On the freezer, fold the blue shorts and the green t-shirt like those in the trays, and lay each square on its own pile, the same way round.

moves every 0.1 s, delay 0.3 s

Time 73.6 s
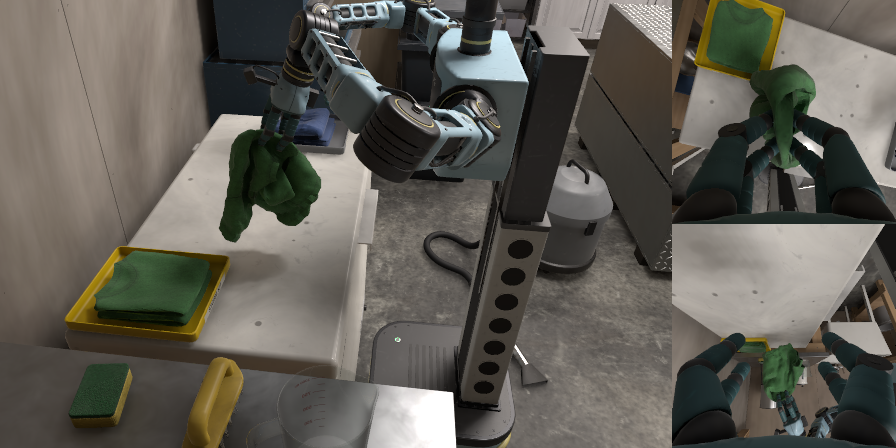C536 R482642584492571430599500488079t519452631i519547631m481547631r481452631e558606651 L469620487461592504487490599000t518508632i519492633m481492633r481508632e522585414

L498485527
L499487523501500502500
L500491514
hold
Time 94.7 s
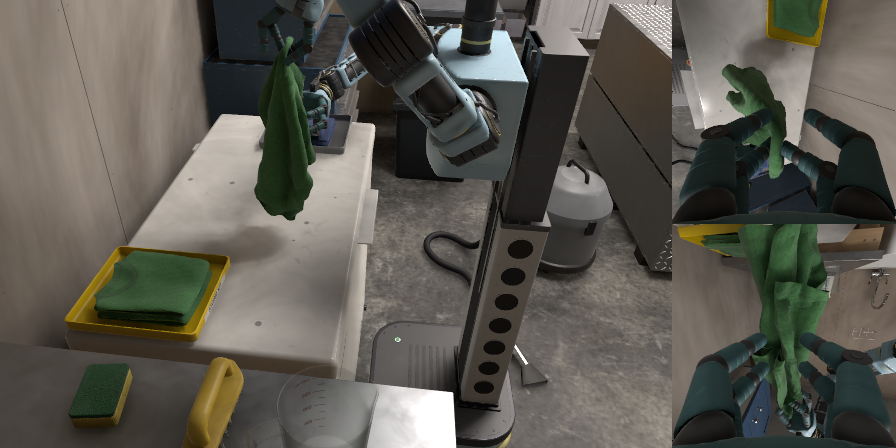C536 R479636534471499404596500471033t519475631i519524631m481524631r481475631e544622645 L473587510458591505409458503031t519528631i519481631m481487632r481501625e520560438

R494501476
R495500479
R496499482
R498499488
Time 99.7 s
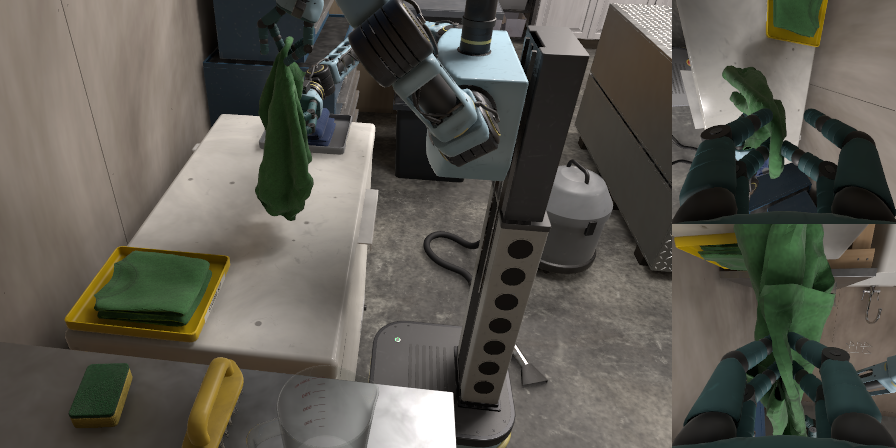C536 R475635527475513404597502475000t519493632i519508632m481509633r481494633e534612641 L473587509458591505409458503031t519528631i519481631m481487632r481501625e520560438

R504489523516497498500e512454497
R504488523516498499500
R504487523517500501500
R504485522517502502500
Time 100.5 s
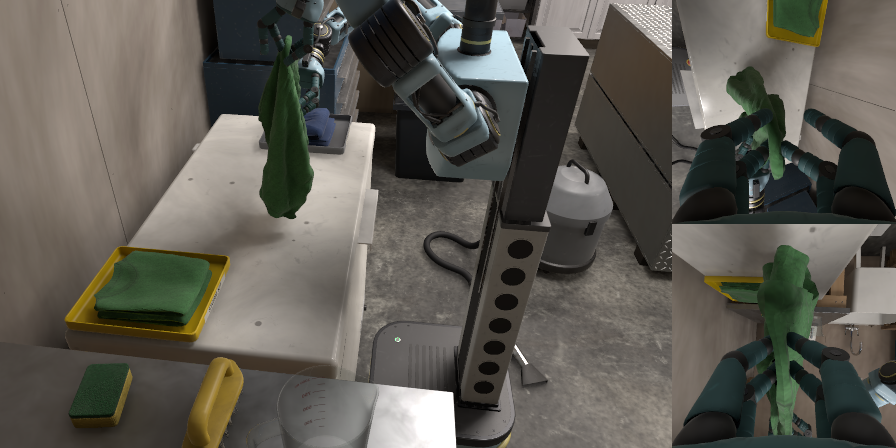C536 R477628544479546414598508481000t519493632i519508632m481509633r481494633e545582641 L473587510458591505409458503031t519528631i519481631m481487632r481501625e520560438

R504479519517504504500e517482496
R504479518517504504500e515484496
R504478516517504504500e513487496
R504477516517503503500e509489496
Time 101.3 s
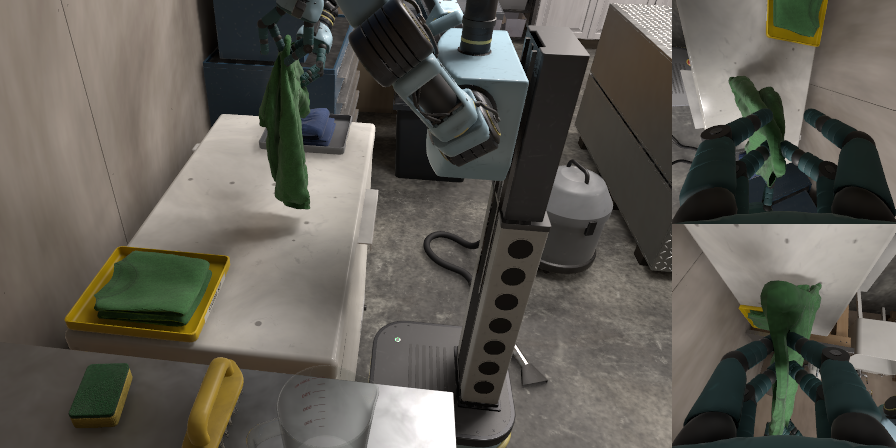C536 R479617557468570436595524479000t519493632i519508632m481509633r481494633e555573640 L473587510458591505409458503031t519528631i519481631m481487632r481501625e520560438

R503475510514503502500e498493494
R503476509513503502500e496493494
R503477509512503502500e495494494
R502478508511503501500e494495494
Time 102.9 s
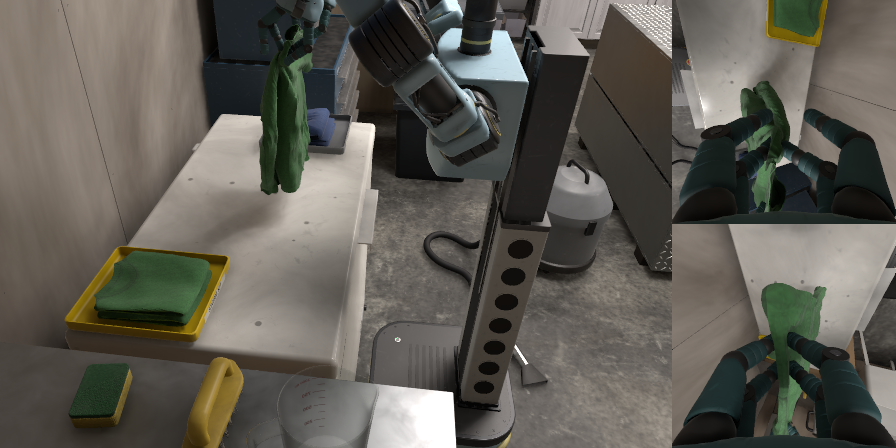C536 R480597566460587471591537483000t518493632i519508632m481509633r481494633e554567636 L473587510458591505409458503031t519528631i519481631m481487632r481501625e520560438

hold
hold
hold
hold
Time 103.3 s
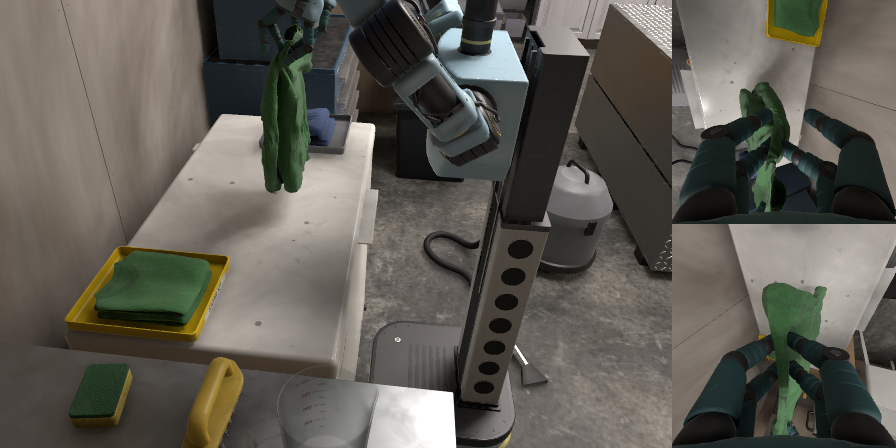C536 R480597566460587471591537483000t519493632i519508632m481509633r481494633e554567636 L473587510458591505409458503031t519528631i519481631m481487632r481501625e520560438

hold
R498500501 L496500500
R493501501501501501500 L491501501500501501500
R489502502501502502500e491503499 L485502502501502502500
R486503502501503502500e489504499 L482503503501503502500
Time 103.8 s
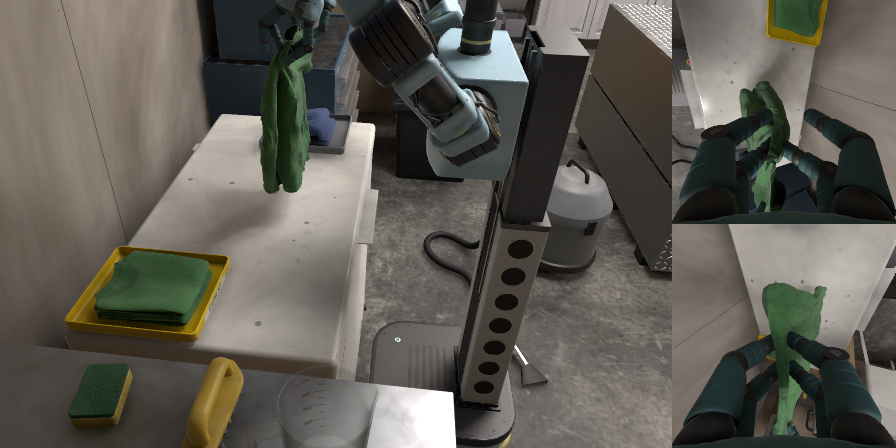C536 R480597566460587471591537483000t519493632i519508632m481509633r481494633e554567636 L473587510458591505409458503031t519528631i519481631m481487632r481501625e520560438

R484503503501503503500 L479504503501503502500
R483503503501503503500 L477503504500503503500e494502506
R481503503501504503500 L476504504500503503500e493502507
R480504503501504503500 L474504504500503503500e492503508
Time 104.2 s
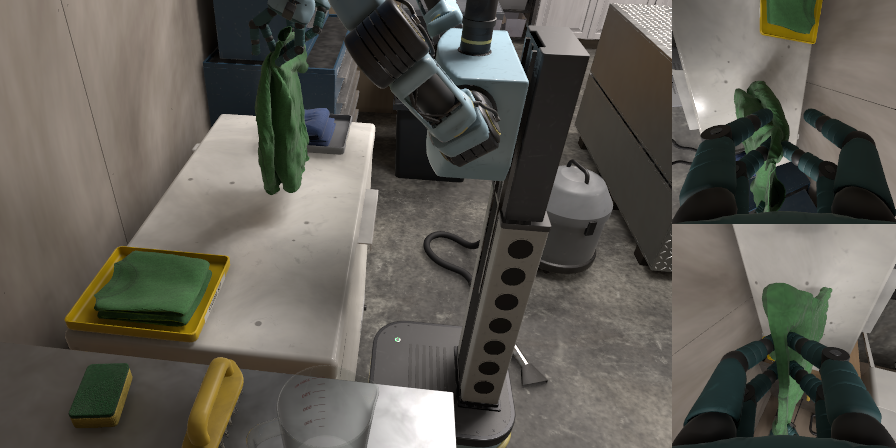C536 R475598567457586473590539481000t519493632i519508632m481509633r481494633e551567635 L467588511457590507410457505031t519528631i519481631m481487632r481501625e518561439

R479504503501504504500 L472504504501503503500e491504508
R478504504501504504500 L470504505501504503500
R477504504502504504500 L469505505501504504500
R476504504502504504500 L469505505500504504500
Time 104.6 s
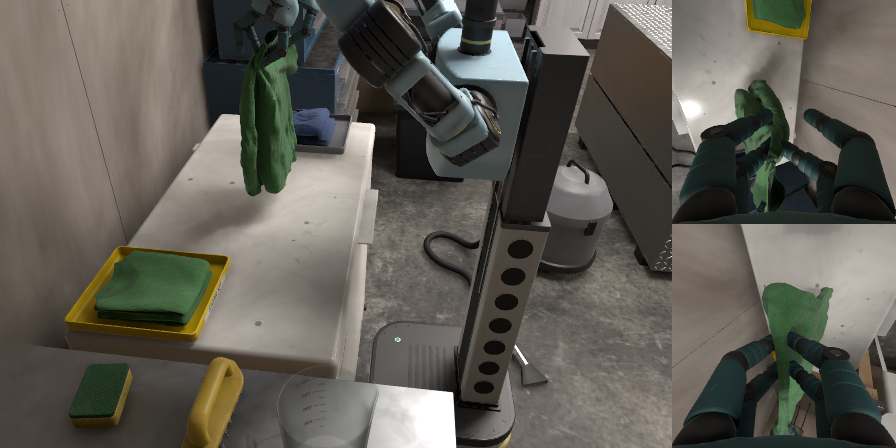C536 R469599568454585475588541478000t519493632i519508632m481509633r481494633e549567634 L460589512455589508411455507031t519528631i519481631m481487632r481501625e517562441

R476505504502505504500 L469505505500504504500
R476505504501505504500 L469504505501504504500
R476504504501505504500 L468504505501504504500
R476504504501504504500 L468504506501504504500
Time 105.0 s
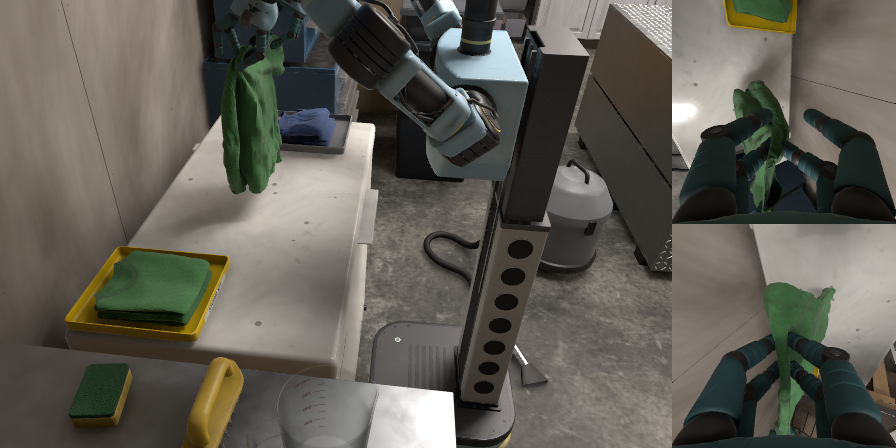C536 R461601569450584479586545475000t519493632i519508632m481509633r481494633e546567632 L449590514453588510413452511031t519528631i519481631m481487632r481501625e513563444

R476504504502504504500 L469505506500504504500
R477504504502504504500 L470505505500504504500
R478504504502504504500 L471504505501504504500
R479504503501504504500 L472504505501503503500
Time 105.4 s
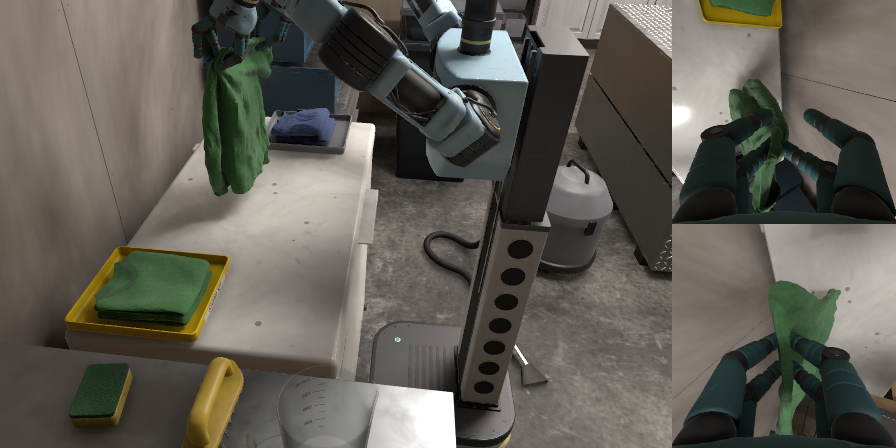C536 R453602570446582482583548471000t519493632i519508632m481509633r481494633e542566629 L439592516450586513415449514031t519528631i519481631m481487632r481501625e509566448

R480504503501504504500 L473504504501503503500
R481504503501504504500 L474504504501503503500
R482503503501504503500 L476503504500503503500
R484503503501503503500 L478502504500503503500
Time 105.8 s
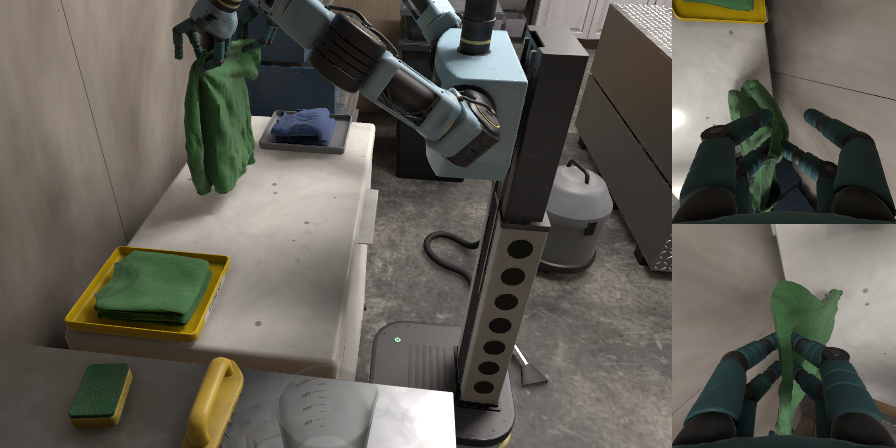C536 R444604572441580486579552468000t519493632i519508632m481509633r481494633e538566625 L428594518448584516418446518031t519528631i519481631m481487632r481501625e505569453

R486502502501503503500 L481502503500502503500
R488502502 L484502502501502503500
R492501501 L490501501
Re497498495
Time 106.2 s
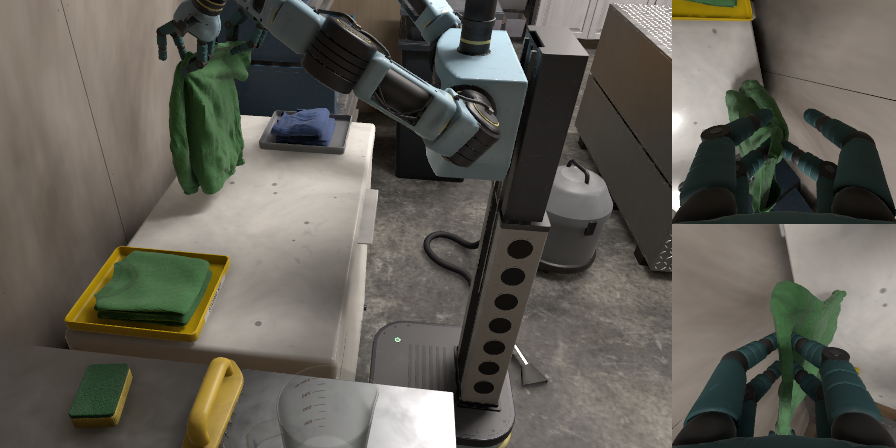C536 R438605573439578489576555466000t518493632i519508632m481509633r481494633e535567623 L420595519447583518420444520031t519528631i519481631m481487632r481501625e502572458

hold
hold
hold
hold
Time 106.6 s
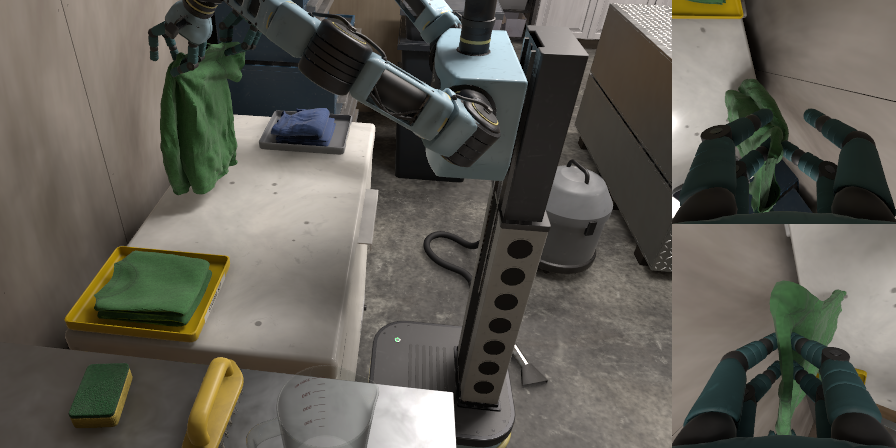C536 R436606573438578490575556465000t518493632i519508632m481509633r481494633e533567622 L417596519446582519421443521031t519528631i519481631m481487632r481501625e501573459

hold
hold
hold
R502499500
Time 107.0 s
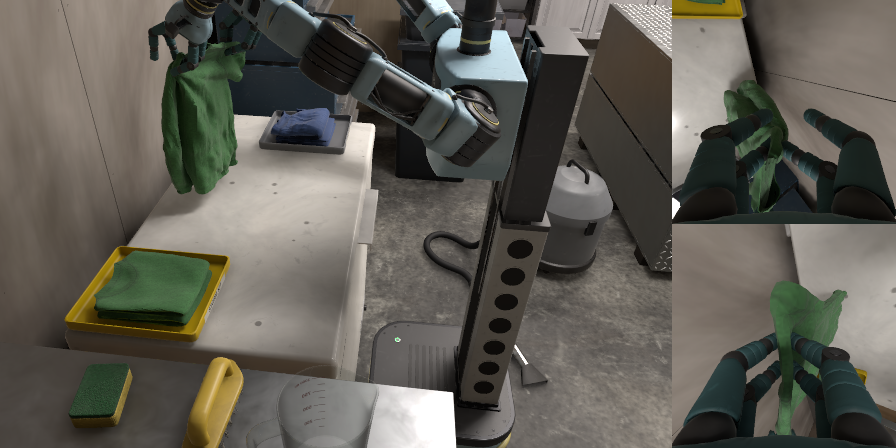C536 R436606573437577490575556465000t518493632i519508632m481509633r481494633e534566621 L417595519446582519421443521031t519528631i519481631m481487632r481501625e501573459

hold
hold
hold
hold
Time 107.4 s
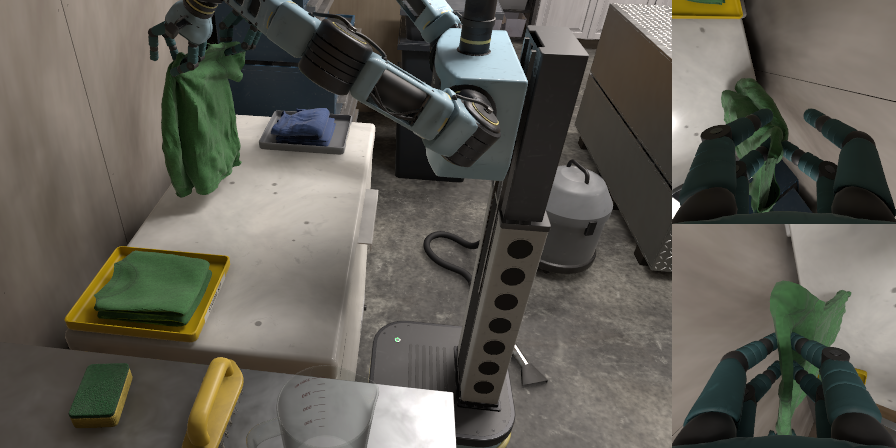C536 R436606573437577490575556465000t518493632i519508632m481509633r481494633e534566621 L417595519446582519421443521031t519528631i519481631m481487632r481501625e501573459

hold
hold
hold
hold
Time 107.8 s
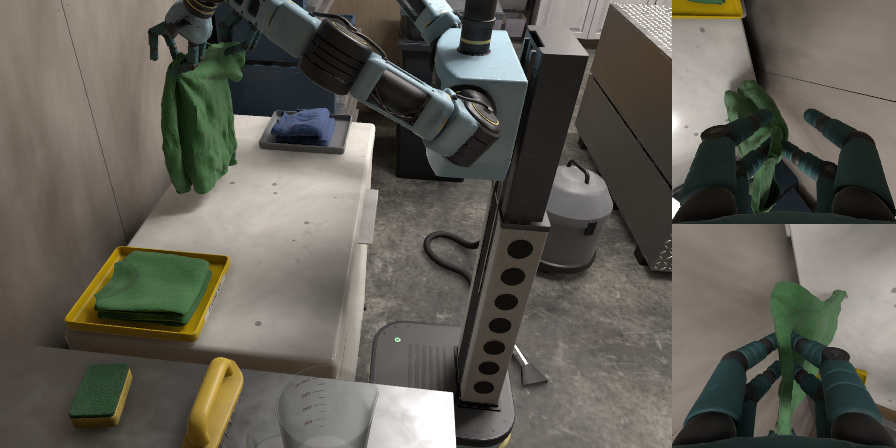C536 R436606573437577490575556465000t518493632i519508632m481509633r481494633e534566621 L417595519446582519421443521031t519528631i519481631m481487632r481501625e501573459

hold
hold
hold
R506501498498499500500 L508498498499499500500
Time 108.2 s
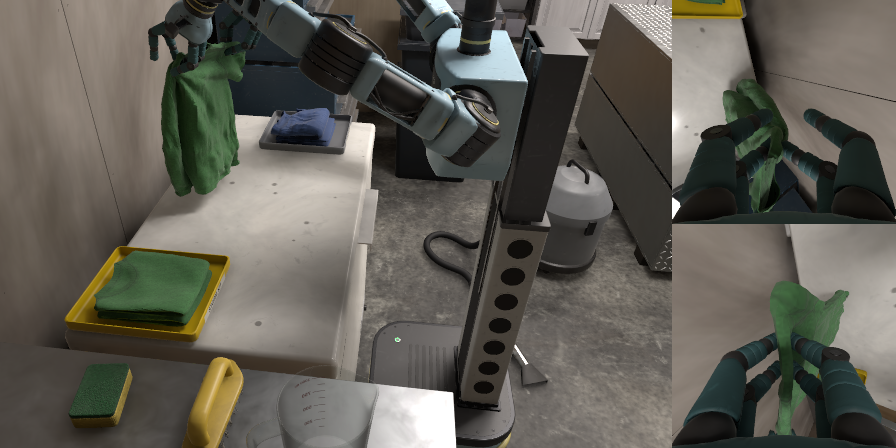C536 R436606573437577490575556465000t518493632i519508632m481509633r481494633e534566621 L417595519446582519421443521031t519528631i519481631m481487632r481501625e501573459

R511502497496498499500 L514497497499499499500
R516504495494496498500 L521495496499498498500
R518505494492495497500 L524494495500498498500
R520506493491494497500 L527493495500497498500
R520507492490494497500 L529493494500497498500
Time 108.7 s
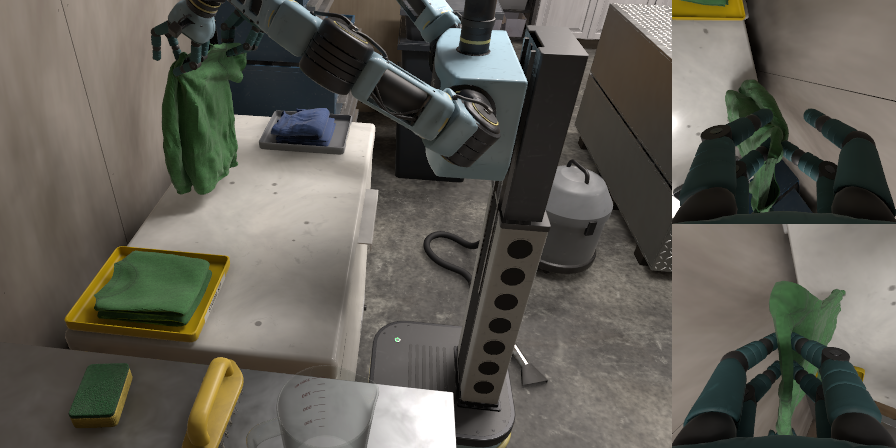C536 R437606572438577487576555465000t518493632i519508632m481509633r481494633e534566623 L419595519446582518420443521031t519528631i519481631m481487632r481501625e502572458

R522508490489493496500 L530493494499497497500e511490488
R522509489489493496500 L531493494499497497500
R523510488488492496500 L532493494499496496500
R524510487487492496500 L533493493499496496500
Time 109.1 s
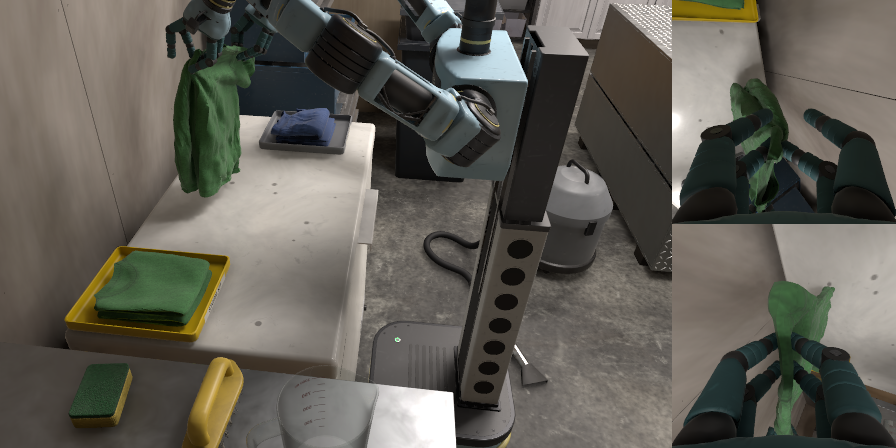C536 R443608570442578476580549465000t519493632i519508632m481509633r481494633e537569628 L427593518447583516419445518031t519528631i519481631m481487632r481501625e504570454

R524511486487492496500 L533493493499496496500
R523511485486492495500 L532494493499496496500
R522511484486491495500 L531494494499496496500
R522512483486491495500 L530494494499496497500
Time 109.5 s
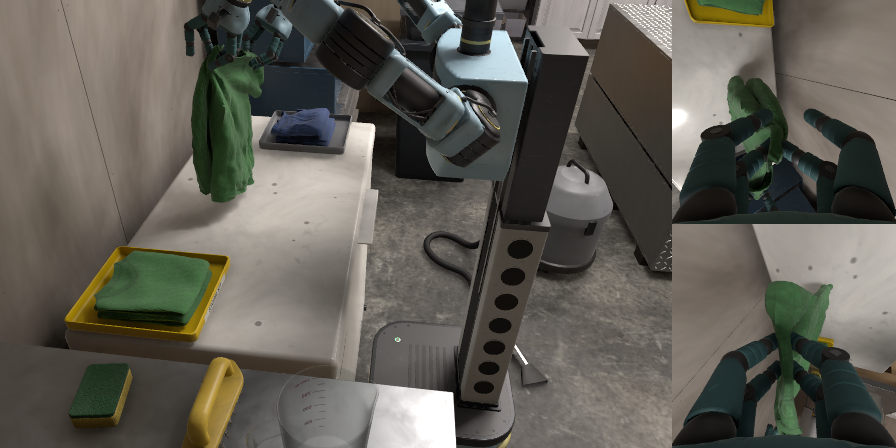C536 R451612566448576461585540466000t518493632i519508632m481509633r481494633e540574634 L438591516449585513416448515031t519528631i519481631m481487632r481501625e508566449

R521513482485492496500 L528495495499496497500
R521513481484494497500 L528496495500497497500
R520513480483495497500 L526496495500497497500
R520514479483496497500 L526496494
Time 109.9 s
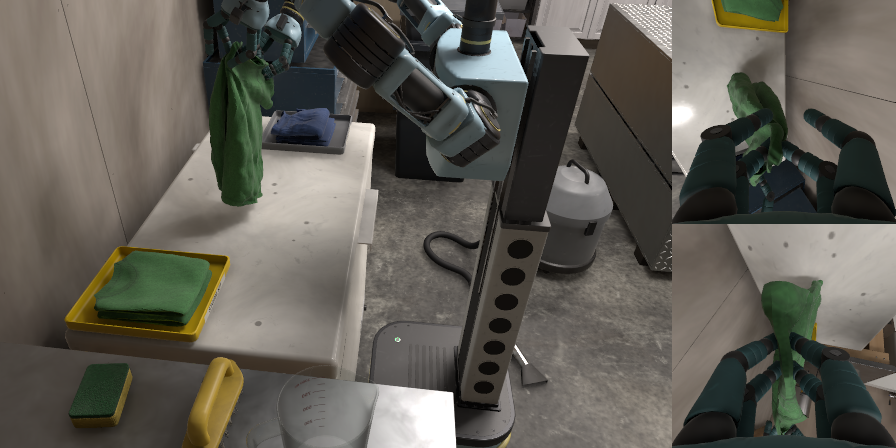C536 R458616560457571445590530468000t518493632i519508632m481509633r481494633e541580638 L447589514452587510414451512031t519528631i519481631m481487632r481501625e512564446

R519514478483496497500 L525496494500497498500
R518514478483496498500 L524497495500497498500
R516513478484496498500 L522497495500497498500
R515513477485497498500 L521497496499498498500e508495497
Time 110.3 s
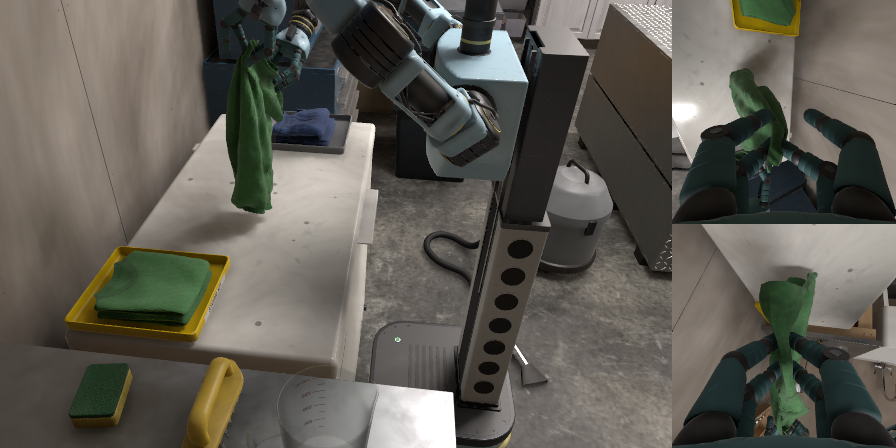C536 R465620554463561430593521469000t519493632i519508632m481509633r481494633e543587642 L456588513454588509412453509031t519528631i519481631m481487632r481501625e514563443

R514513477485497498500 L519497496499498497500
R513513477485497498500 L517497495
R512512478486497498500 L516498496500498498500
R511511478487497498500 L515498496500498498500
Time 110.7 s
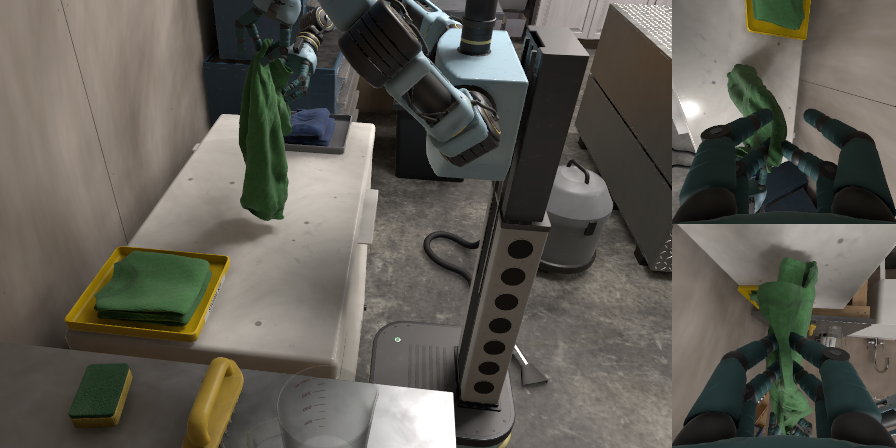C536 R470624546467548419594513469000t519493632i519508632m481509633r481494633e543594644 L463587512455589507411455506031t519528631i519481631m481487632r481501625e517562441

R510511479488497498500 L513498497
R509510480489497498500 L512499497500498498500
R508509482490497498500 L510499498500498499500
R506508484491498499500 L508499498500498499500
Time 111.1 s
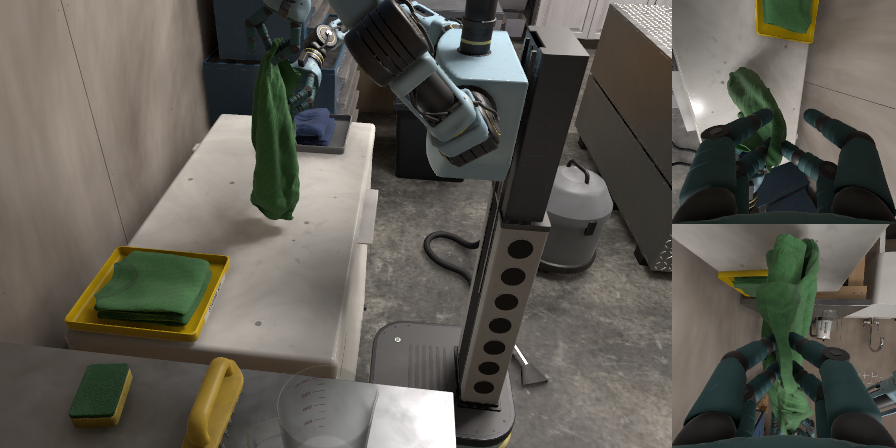C536 R474628539471536411596506471000t519493632i519508632m481509633r481494633e541601645 L468587510457590506410457504031t519528631i519481631m481487632r481501625e519561440

hold
R503503495
R502500498
L502500499
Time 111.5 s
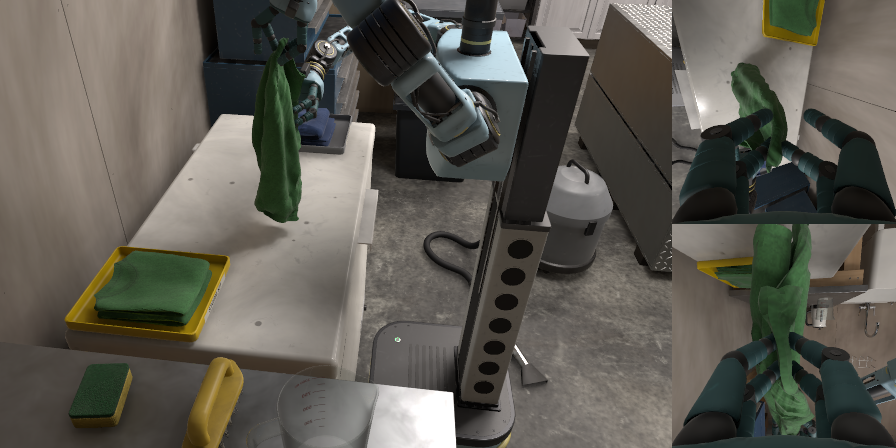C536 R476631533475526407596500474000t519493632i519508632m481509633r481494633e538608644 L471587510458591505409458503031t519528631i519481631m481487632r481501625e520560439

hold
hold
hold
Rt500528481i500461469m500459468r500541467
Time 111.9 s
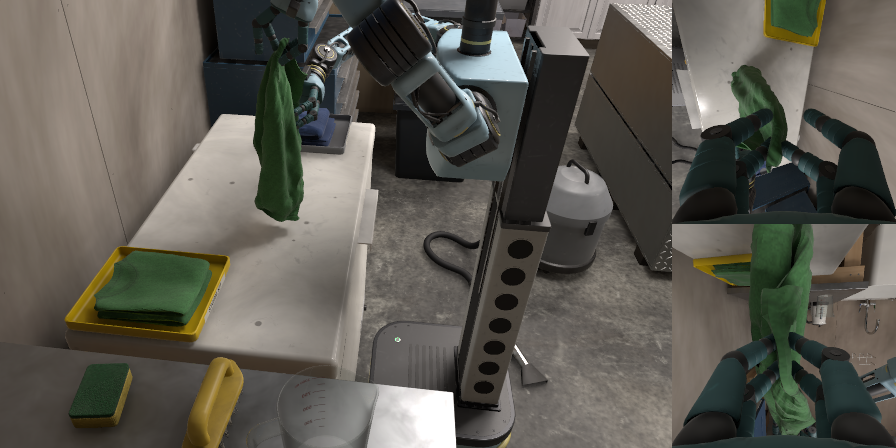C536 R476632532474525407596500474000t518493632i519508632m481509633r481494633e538610643 L471587510458591505409458502031t519528631i519481631m481487632r481501625e520560439

Rt500511492i500480486m500478486r500521485
Rt500487498i500509498m500508497r500490497
Rt500481499i500523499m500521498r500476498
Rt500475500i500527500m500525499r500473498
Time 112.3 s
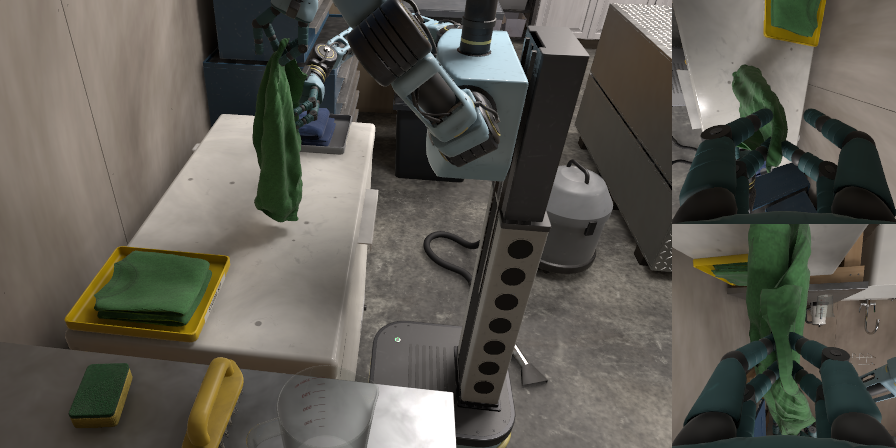C536 R476632532475525407596500474000t518493632i519508632m481509633r481494633e538610643 L471587510458591505409458502031t519528631i519481631m481487632r481501625e520560439

Rt500483501i500520501m500520501r500479500
Rt500493500i500509500m500508500r500491500
Ri500501500r500498500
hold
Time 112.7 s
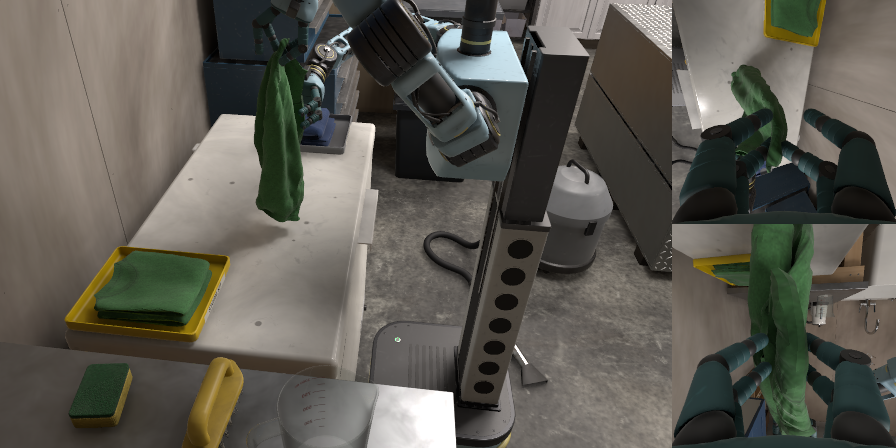C536 R476632532475525407596500474038t518472631i519527631m481527631r481474631e538610643 L471587510458591505409458502031t519528631i519481631m481487632r481501625e520560439

Rr500501500
R502499501499500500500
R504498506497500501500
R506496512495501502500
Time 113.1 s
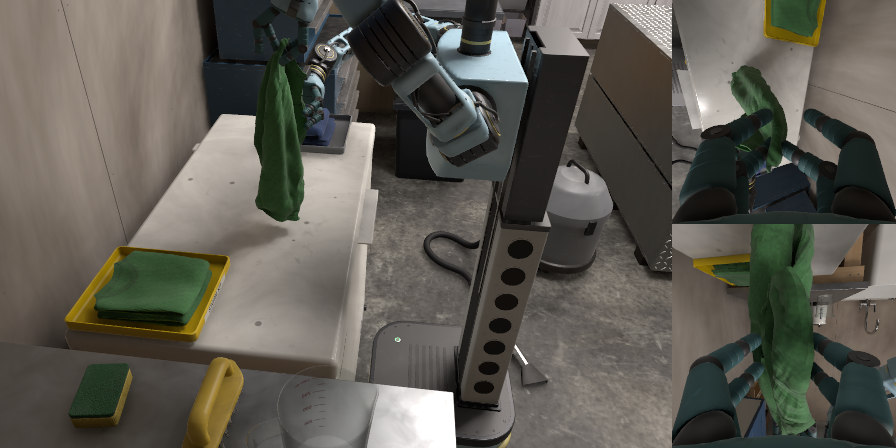C536 R476632532475525407596500474045t518469631i519531631m481531631r481469631e538610643 L471587510458591505409458502031t519528631i519481631m481487632r481501625e520560439

R508495517493501502500
R510493520491501503500
R510492522490501503500
R510490522490501503500
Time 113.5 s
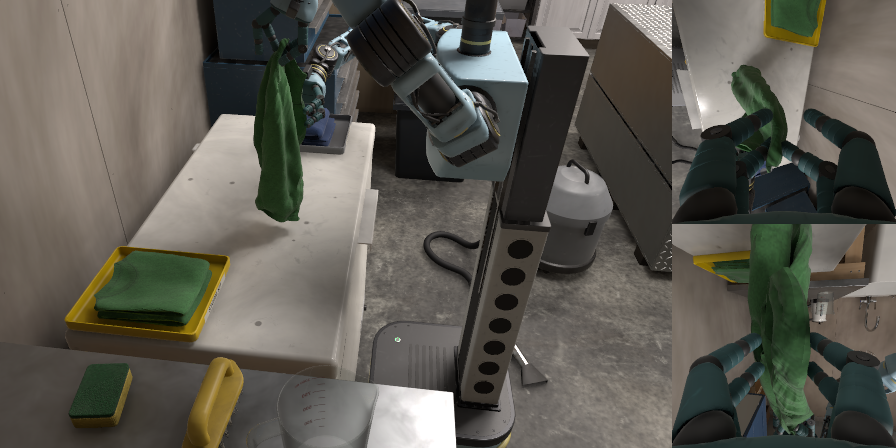C536 R477631535474522406596500473045t518469631i519531631m481531631r481469631e540612644 L471587510458591505409458502031t519528631i519481631m481487632r481501625e520560439

R510488522491501503500
R510487521493500502500
R510487520493500502500
R509488518494500502500
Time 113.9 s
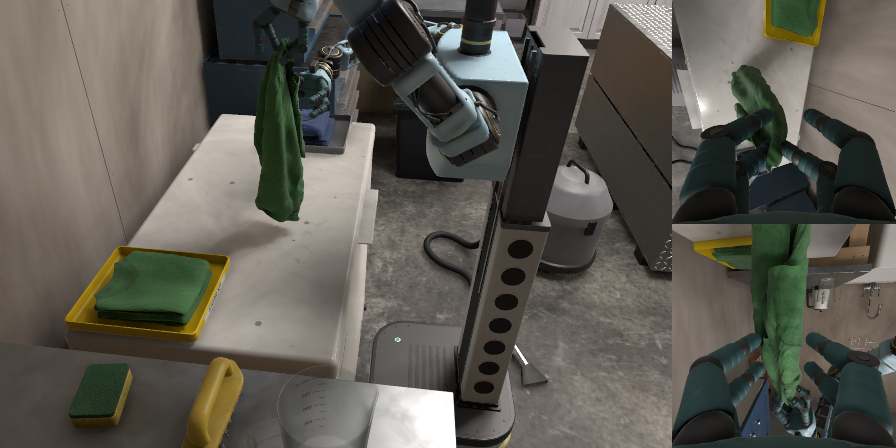C536 R480627543472509405596500472045t518469631i519531631m481531631r481469631e551618649 L471587510458591505409458502031t519528631i519481631m481487632r481501625e520560439

R508489516495500502500
R506491512496500502500
R504494506
hold
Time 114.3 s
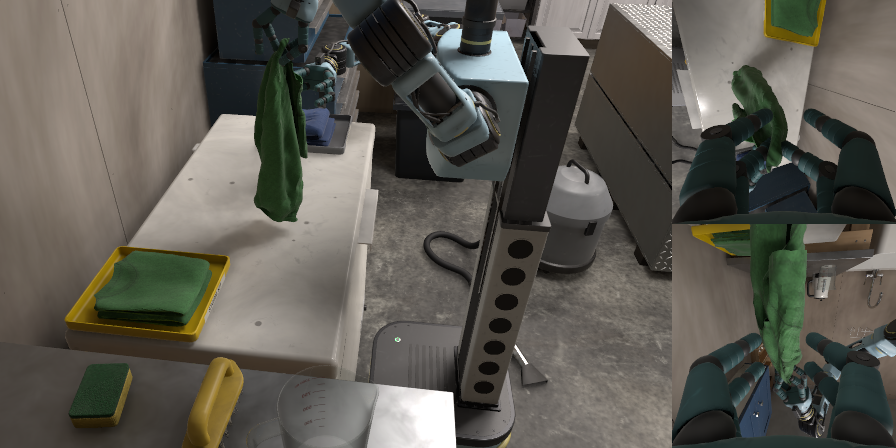C536 R483623550471502404596500471045t518469631i519531631m481531631r481469631e558618651 L471587510458591505409458502031t519528631i519481631m481487632r481501625e520560439

hold
hold
hold
hold
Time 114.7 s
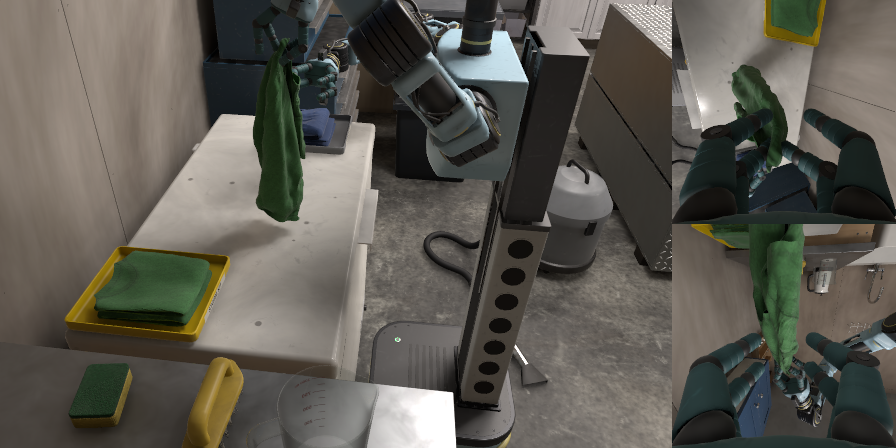C536 R483622551471500404596500471045t518469631i519531631m481531631r481469631e559618651 L471587510458591505409458502031t519528631i519481631m481487632r481501625e520560439

hold
hold
hold
hold
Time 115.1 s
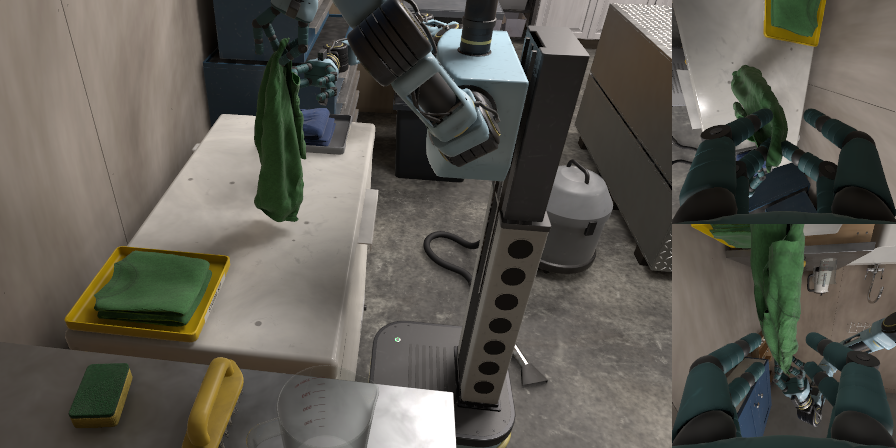C536 R483622551471500404596500471045t518469631i519531631m481531631r481469631e559618651 L471587510458591505409458502031t519528631i519481631m481487632r481501625e520560439

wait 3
R501499500
L502499499500501500500
L502499499499503500500
L502499499498506501500
L502500499496508501500
L502500499496509501500
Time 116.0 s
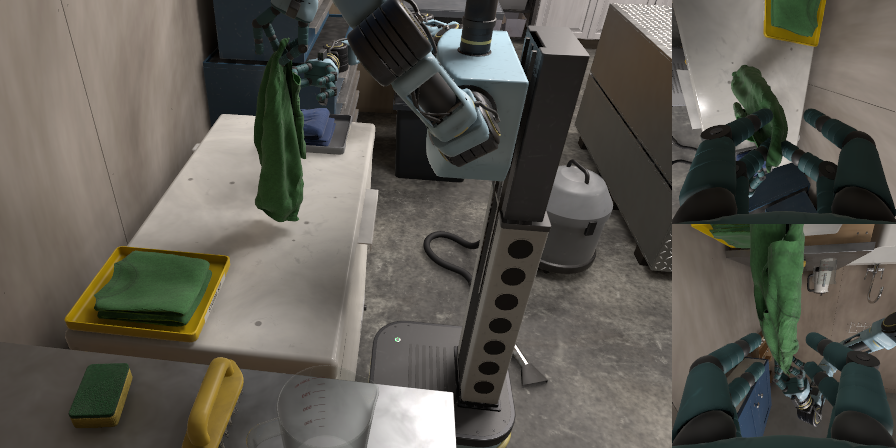C536 R483622551471500404596500471045t518469631i519531631m481531631r481469631e559618651 L471587510458591505409458503031t519528631i519481631m481487632r481501625e520560439

L502500499495510501500
L502499499495510501500
L502499499495511501500
L502499499495512500500
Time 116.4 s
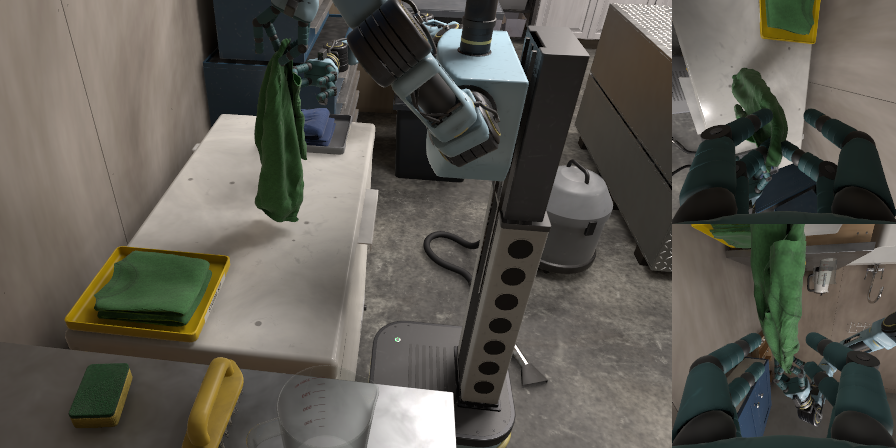C536 R483622551471500404596500471045t518469631i519531631m481531631r481469631e559618651 L471587510458591505410458512031t519528631i519481631m481487632r481501625e520561439

L503500499495513500500
L503500499494513501500
L503499499494513501500
L503499499494514501500
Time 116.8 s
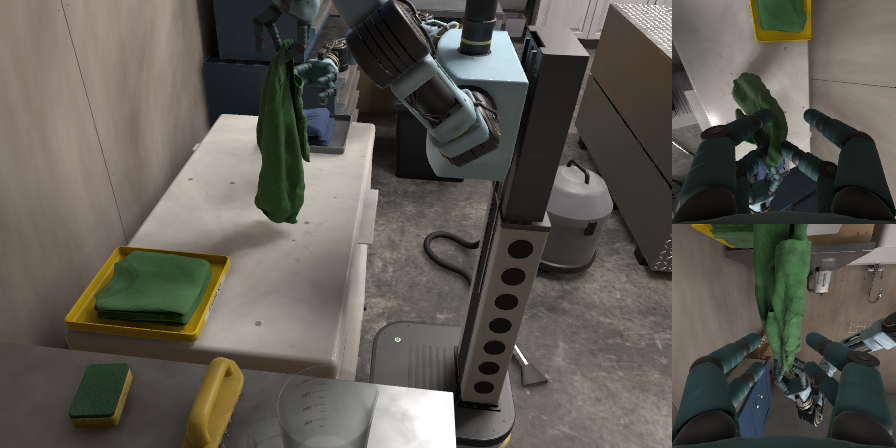C536 R483622551471500404596500471045t518469631i519531631m481531631r481469631e559618651 L472587510458591505412458524031t519528631i519481631m481487632r481501625e519561439

L503499499494514501500
L502500499494514501500
L502500499494514501500
L503499499494514501500e500499500
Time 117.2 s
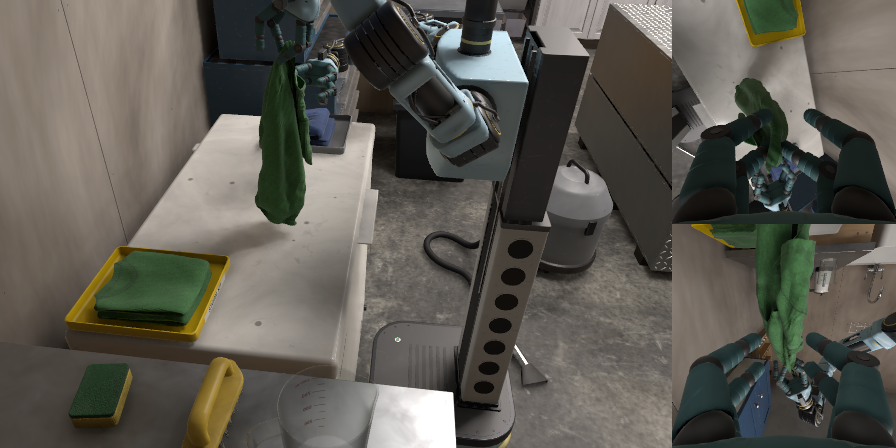C536 R483622551471500404596500471045t518469631i519531631m481531631r481469631e559618651 L472587510458591505419460542031t519528631i519481631m481487632r481501625e518562438

L503499499494514501500
L503499499494513501500
L503500499494512501500
L502500499494512501500
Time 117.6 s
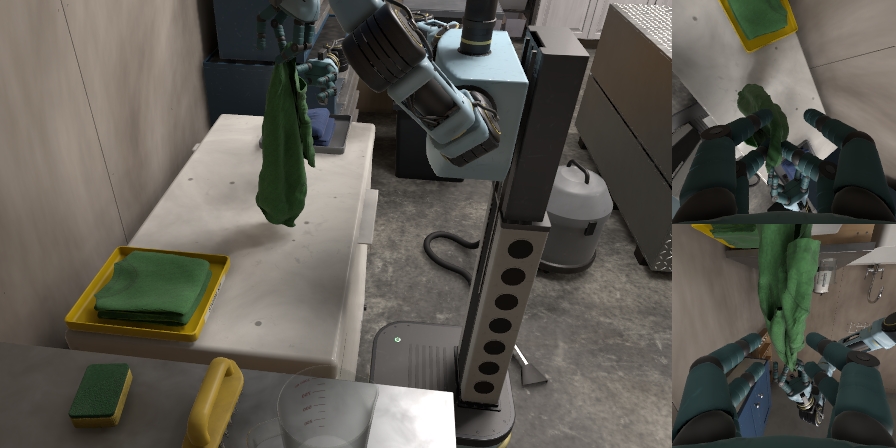C536 R483622551471500404596500471045t518469631i519531631m481531631r481469631e559618651 L473587510458591505427463557031t519528631i519481631m481487632r481501625e518562438

L502500499495512501500
L502499499495511501500
L502499499496510501500
L502499499496509500500
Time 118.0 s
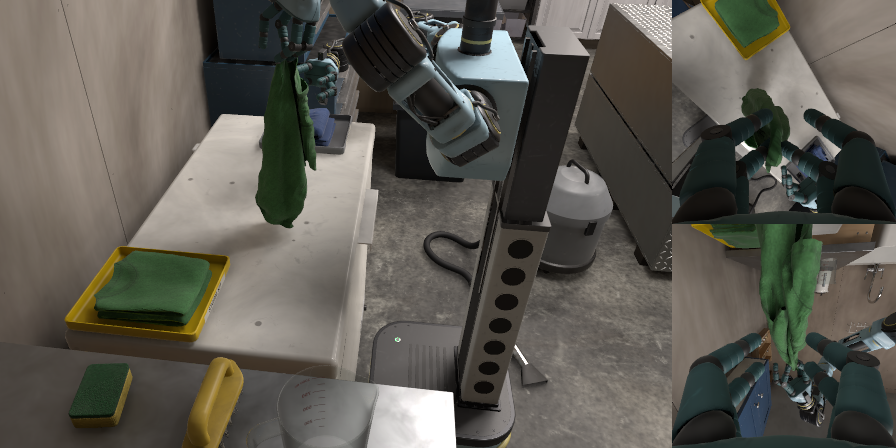C536 R483622551471500404596500471045t518469631i519531631m481531631r481469631e559618651 L473587510458591505435466568031t519528631i519481631m481487632r481501625e518562438

L502499499496508500500
L502500499497506500500
L502500499
hold
